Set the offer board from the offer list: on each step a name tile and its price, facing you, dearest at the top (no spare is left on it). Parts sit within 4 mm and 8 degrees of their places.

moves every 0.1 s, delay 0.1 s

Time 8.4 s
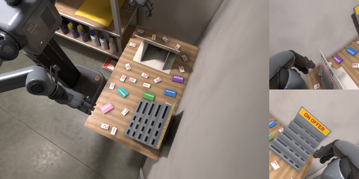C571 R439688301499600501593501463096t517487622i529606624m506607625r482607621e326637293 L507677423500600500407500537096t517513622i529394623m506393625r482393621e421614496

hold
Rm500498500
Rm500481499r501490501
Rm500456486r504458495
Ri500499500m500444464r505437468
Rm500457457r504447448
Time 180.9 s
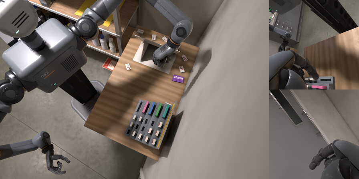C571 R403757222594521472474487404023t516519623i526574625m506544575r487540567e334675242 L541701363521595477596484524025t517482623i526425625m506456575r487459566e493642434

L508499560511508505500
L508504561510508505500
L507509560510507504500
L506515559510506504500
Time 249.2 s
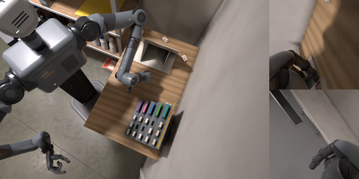C571 R403757222594521472474487404023t516519623i526574625m506544575r487540567e335675242 L519761367496573568402485511014t516474623i525433625m506455563r486458557e505686421

L502483480512523517500t502492499i500508498
L502484479512523517500
L501485479512523516500
L500486479512524515500t501490498i499510497
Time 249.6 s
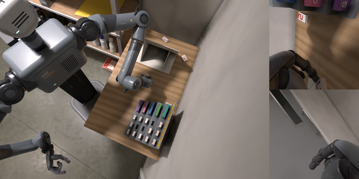C571 R403757222594521472474487404023t516519623i526574625m506544575r487540567e334675242 L520754358505560580418457537013t516474624i525433625m506455563r486457557e509683415

L499487478512524515500t502489497i499512497
L499487478513524515500t502487496i499513496
L498487478513524514500t503485496i499515495
L498487477513524513500t503484495i499517494
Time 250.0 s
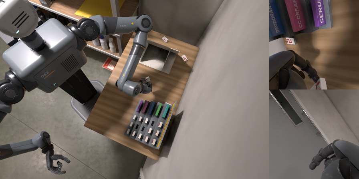C571 R403757222594521472474487404023t516519623i526574625m506544575r487540567e334675242 L520748349522547586446433551013t515473623i525433625m506455563r486457557e512683406

L497487476513525512500
L495488476514525512500t503485496i499514495e507492471
L494489476515525511500t504483496i499516495e509480466
L494489476515524511500e508473463
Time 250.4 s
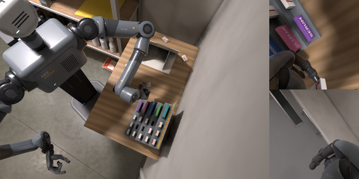C571 R403757222593521472474487404023t516519623i526574625m506544575r487540567e334675242 L519742339546535581480415549012t514473623i525434624m506455563r486457557e515681396

L493490475516523510500e505472459
L493490474517523509500e502470456
L492491474517523509500e498470454
L491491474519521508500e493470453
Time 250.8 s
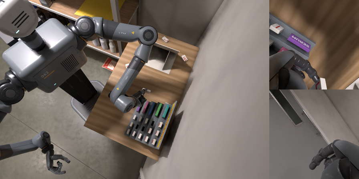C571 R403757222593521472474487404023t516519623i526574625m506544575r487540567e335675242 L517737327568525569506404528012t515473623i525433624m506455563r486457557e517669378

L490492472521520508500e487471447
L490493472521519507500e482480448
L490495471522518507500e477483449
L491496471524516508500e472486450
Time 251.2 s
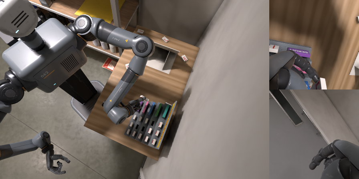C571 R403757222593521472474487404023t516519623i526574625m506544575r487540567e335675242 L513734315584514552521402493012t515473623i525433624m506455563r486457557e512658356

L491496470525515509500e468490452
L492498471525514509500e467498457
L493500471524514510500e466501462
L494501472524514511500e464503465
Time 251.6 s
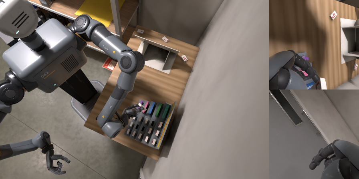C571 R403757222594521472474487404023t516519623i526574625m506544575r487540567e334675242 L510732301593509537527416453012t515473623i525433624m506455563r486457557e498654336

L495502474523515512500e468506472
L496502476522517513500e478511482
L498504477521519514500e486512490
L500505480519520514500t505487497i499514496e489508492
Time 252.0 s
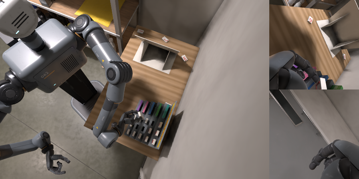C571 R403757222594521472474487404023t516519623i526574625m506544575r487540567e334675242 L508734289597517519525443422012t515473623i525433624m506455563r486457557e485657324

L502506483517522513500t504492499i499508498
L503507485515523513500t504494499i500507499
L503508488513522512500i499507498e507501504
L504509491511521510500t502493498e508499505
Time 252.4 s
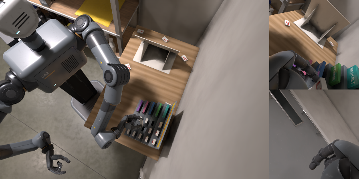C571 R403757222594521472474487404023t516519623i526574625m506544575r487540567e334675242 L509737281594534494506468406014t517474624i525433625m506455563r486457557e483659322

L505510493509520509500t501492498i499508498e507494505
L506510494507518508500t501493498i500507498
L506512496505514506500
L506513497503511505500
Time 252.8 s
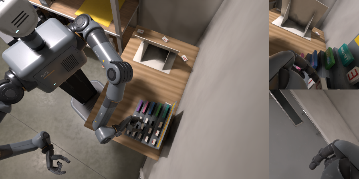C571 R403757222594521472474487404023t516519623i526574625m506544575r487540567e335675242 L511742277584548475483480404014t516474623i525433625m506455563r486457557e486657324

L506512498502508503500
L505511498501505502500
L503507499
hold
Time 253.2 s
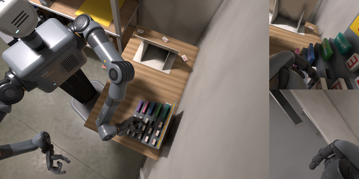C571 R403757222594521472474487404023t516519623i526574625m506544575r487540567e335675242 L513747276579552468474481405014t516474623i525433624m506455563r486457557e487659325

hold
hold
L499502501501501498500
L498505502502502497500e499509499
L498508501e502514501
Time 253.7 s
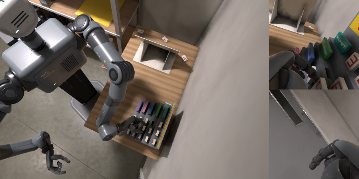C571 R403757222594521472474487404023t516519623i526574625m506544575r487540567e335675242 L513747276580551468473482405014t516474623i525433624m506455563r486457557e487659325

L500508500500500499500e502514501
L501506501t500493499e501508501
L500505501e501506501
L499505500e500506500
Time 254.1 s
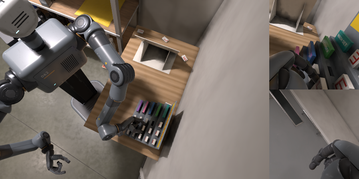C571 R403757222594521472474487404023t516519623i526574625m506544575r487540567e335675242 L513751276581550468472484405014t516474623i525433624m506455563r486457557e488664326

L500505500e498505498
hold
hold
hold
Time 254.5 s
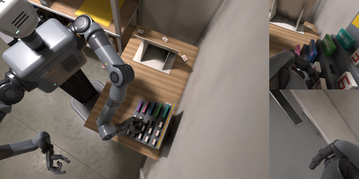C571 R403757222594521472474487404023t516519623i526574625m506544575r487540567e335675242 L513752276581550468472484405014t515474623i525433624m506455563r486457557e487666326

hold
L500501501
L500503500
L500504500
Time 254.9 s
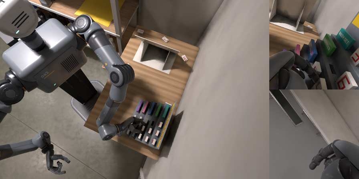C571 R403757222594521472474487404023t516519623i526574625m506544575r487540567e335675242 L513753276581550468472484405014t515474623i525433624m506455563r486457557e487666326

L500504500t502494499i500504499
Lt501498500i500501500
L499499500t500501500i500499500
L499498500t499502500i500499500
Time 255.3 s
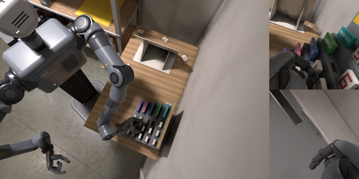C571 R403757222594521472474487404023t516519623i526574625m506544575r487540567e335675242 L513754276581550468472484405014t516474623i525433624m506455563r486457557e487667325

L499496500t499502500i500499500
L495493503t500503500i500498500
L489489506500499500500i500498500
L485486510496496500500t500503500m500500501r500500501
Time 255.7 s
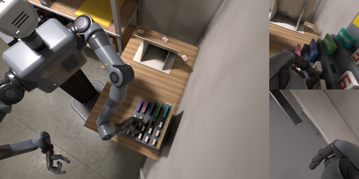C571 R403757222594521472474487404023t516519623i526574625m506544575r487540567e335675242 L512752277580550468472484405017t515477624i526431625m506455563r486457557e487666326

L485486513492492500500t501502500i500498500m500501505r500501505
L490490516487487500500t502507500i501493500m500502507
L497494518483482500500t501512500i501487500m500501508r500501505
L503498519480480500500t501512500i501487500m500500506r500501505
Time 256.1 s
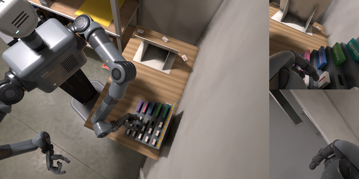C571 R403757222594521472474487404023t516519623i526574625m506544575r487540567e335675242 L506747282584546471482473405022t516480624i526428625m506456567r487458560e490662328

L507499520478478499500m500499505r500501505
L510497521478478499500e519492520
L512496521478478499500m500500502e520490523
L514495521478479499500e520490525
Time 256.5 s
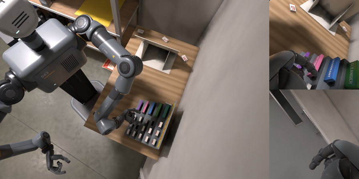C571 R403757222594521472474487404023t516519623i526574625m506544575r487540567e334675242 L509746291591539485510444418040t517492624i527415625m506456574r487459566e498660335

L516494523478479498500e520489528
L517492524478478498500
L518490524478478498500
L518489525479479498500
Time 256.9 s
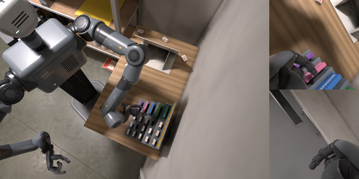C571 R403757222594521472474487404023t516519623i526574625m506544575r487540567e335675242 L516743301594534502530421447040t517492624i527415625m506456575r487459566e506655347

L518488526479479497500
L518489527480477497500
L517490527480477497500
L517492526481477498500
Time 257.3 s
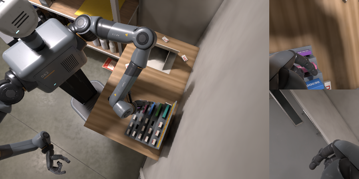C571 R403757222594521472474487404023t516519623i526574625m506544575r487540567e335675242 L523738313591534522538408486040t517492624i527415625m506456575r487459566e513650364

L516493526481477498500
L515495526481476498500e501493540
L514497525482475499500
L514499523482475499500
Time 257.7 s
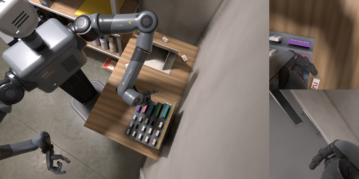C571 R403757222594521472474487404023t516519623i526574625m506544575r487540567e335675242 L530736325581541542533409526040t517492624i527415625m506456575r487459566e516647383

L513502522482474499500
L512505520482474500500
L512506518483474500500
L512507516483474500500
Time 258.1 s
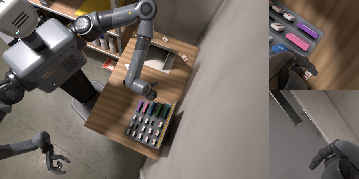C571 R403757222594521472474487404023t516519623i526574625m506544575r487540567e334675242 L535737335563554557515420559040t517492624i527415625m506456575r487459566e514647398

L512508514483473501500
L511509512483473501500
L510510509484473501500
L510511506484473501500e495499513
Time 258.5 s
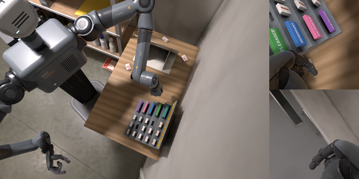C571 R403757222594521472474487404023t516519623i526574625m506544575r487540567e334675242 L539741341538569561488438578040t517492624i527415625m506456575r487459566e512649409

L510511504483473501500
L510510500483473501500
L511510498483473501500
L512510495483473501500
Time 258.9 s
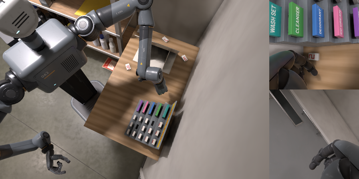C571 R403757222594521472474487404023t516519623i526574625m506544575r487540567e334675242 L542746343513584553456457579040t517492624i527415625m506456575r487459566e510649414

L512509492483473500500
L513509490482474500500
L514508487481475500500
L517508485480476500500
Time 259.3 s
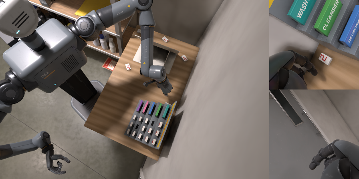C571 R403757222594521472474487404023t516519623i526574625m506544575r487540567e334675242 L547750339495595531427476564040t517492624i527415625m506456575r487459566e510652415

L519509482480478499500
L521512480480480498500
L521514479482484497500
L519521480485489497500e507522489
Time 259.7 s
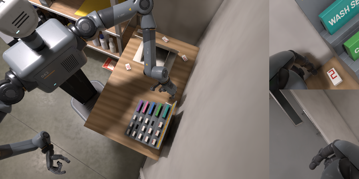C571 R403757222594521472474487404023t516519623i526574625m506544575r487540567e334675242 L555755330491600500409492542040t517492624i527415625m506456575r487459566e511658414

L516526483488493497500
L511528487492496497500
L506528492495498497500
L503522495
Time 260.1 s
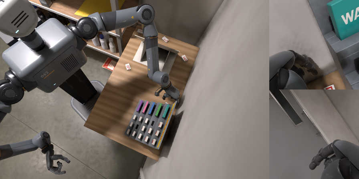C571 R403757222593522472474487404023t516519623i526574625m506544575r487540567e335675242 L562765322496598482405502531040t517492624i527415625m506456575r487459566e513668409

L501517497498500499500
L500509498
hold
hold
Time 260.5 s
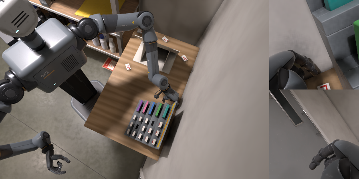C571 R403757222594521472474487404023t516519623i526574625m506544575r487540567e335675242 L563772321498598479405504530040t517492624i527415625m506456575r487459566e513675407

L500500500
L500502500
L500509500
L499516499
L499518499e501511492
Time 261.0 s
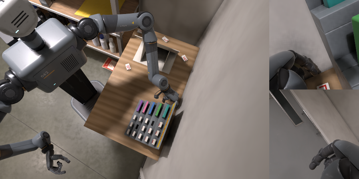C571 R403757222594521472474487404023t516519623i526574625m506544575r487540567e335675242 L563774320498598479405505530040t517492624i527415625m506456575r487459566e513677407

L500515499
L500510498
L500506499t500498500i500504500
Lt500492500i499509500
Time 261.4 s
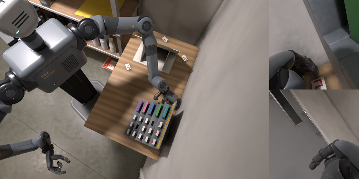C571 R403757222594522472474487404023t516519623i526574625m506544575r487540567e335675242 L563780320498598479405505530040t517492624i527415625m506456575r487459566e513681404

L500502501t500489500i499511500
Li499505500
Lt500498500
L501499500t501497500i500505500m500500499r500500499
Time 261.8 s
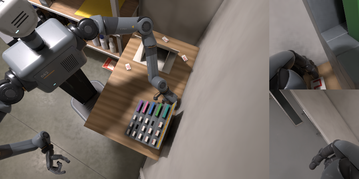C571 R403757222594521472474487404023t516519623i526574625m506544575r487540567e335675242 L563780320498598478405505530031t517487624i526424625m506456575r487459566e513681404

L501495500t501490499i499513498m500500497r500500497
L500488500t501485498i499518496
L499484500t501484498m500500497r500500497
L500488500t502481497i499519496m500500497r500500497
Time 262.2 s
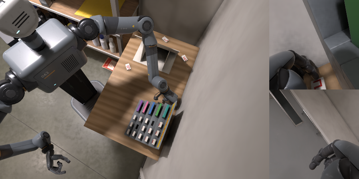C571 R403757222594522472474487404023t516519623i526574625m506544575r487540567e335675242 L563778320498598479405505530028t516486624i526426625m506456573r487459564e513680405

Lt499505501i501489503m500500503r500500503
hold
Lt499510502
Lr500500502
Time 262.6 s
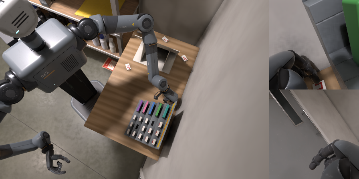C571 R403757222594521472474487404023t516519623i526574625m506544575r487540567e335675242 L563775320498598479405505530016t517477623i525432624m506456574r487460565e513678406

hold
L498493501t500504500i500496500
L497483502501500501500t500509500i501491500
L497472504502500502500t500511500i501489500
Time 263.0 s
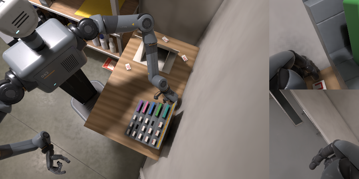C571 R403757222594521472474487404023t516519623i526574625m506544575r487540567e335675242 L563774320498598479405505530024t517481624i526426625m506456575r487460567e513677406

L494465506503501504500
L490458510505501507500
L485453514507501509500
L482450519509501511500
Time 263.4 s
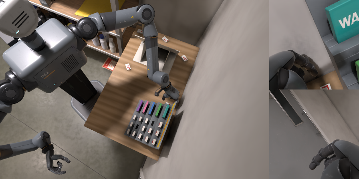C571 R403757222594521472474487404023t516519623i526574625m506544575r487540567e335675242 L560760323492598483405498531039t517492624i527416625m506456575r487460567e513665411

L479451523510501513500
L477452525510501515500
L477454527510500516500
L477456529510499517500
